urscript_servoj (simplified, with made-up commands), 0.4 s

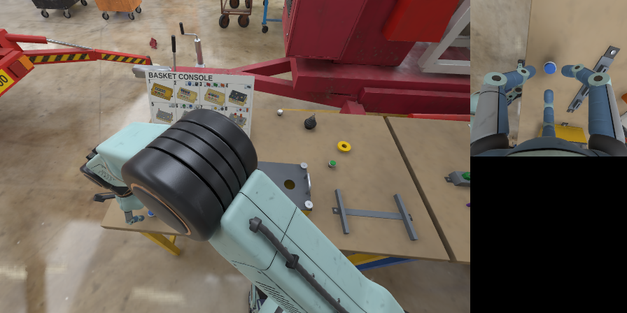R joints -64 47 84 -6 48 83, 248 526 68, -1 0 -100, 97 -26 -1, 48, tips 0 -32 146, 28 16 146, -27 16 146. Torso joints 310. Base. Camera 41 217 701, 57 5 -82, 10 -100 0
servoj([-1.1123, 0.8146, 1.4579, -0.1028, 0.8330, 1.4440])
rq_move(169)
set_thumb([0.000, -0.032, 0.146])
set_index([0.028, 0.016, 0.146])
set_middle([-0.027, 0.016, 0.146])
set_torso([0.310])
set_base([0.000, 0.000, 0.0000])

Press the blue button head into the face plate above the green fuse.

servoj([-1.1112, 0.8483, 1.4468, -0.1206, 0.8124, 1.4478])
rq_move(170)
set_index([0.028, 0.015, 0.146])
set_middle([-0.027, 0.017, 0.146])
